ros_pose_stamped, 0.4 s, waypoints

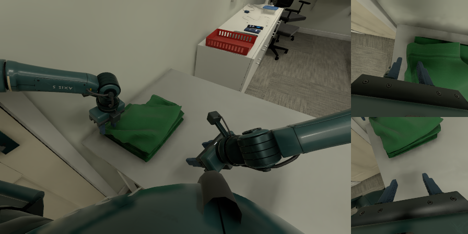R 350 -4 931, 31 48 -82, 84 -54 0, 67. L 418 352 881, -7 30 -95, 92 -36 -18, 40. Base. Head 12 48. Camera 106 16 1358, 65 14 -74, 21 -98 0
right_pose: {position: {x: 0.3505, y: -0.0042, z: 0.9312}, orientation: {x: -0.837, y: -0.458, z: -0.261, w: 0.145}}
right_gripper: {position: 0.0667}
left_pose: {position: {x: 0.4177, y: 0.3517, z: 0.8809}, orientation: {x: -0.823, y: -0.546, z: -0.057, w: 0.145}}
left_gripper: {position: 0.0399}
base: {forward: 0.0000, left: 0.0000, turn_left: 0.000}
head: {pan: 0.209, tilt: 0.839}

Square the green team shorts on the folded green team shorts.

right_pose: {position: {x: 0.3504, y: -0.0041, z: 0.9311}, orientation: {x: -0.837, y: -0.458, z: -0.261, w: 0.145}}
left_pose: {position: {x: 0.4358, y: 0.3462, z: 0.9167}, orientation: {x: -0.823, y: -0.549, z: -0.041, w: 0.141}}
left_gripper: {position: 0.0429}
base: {forward: -0.0001, left: -0.0001, turn_left: 0.000}
head: {pan: 0.210, tilt: 0.838}
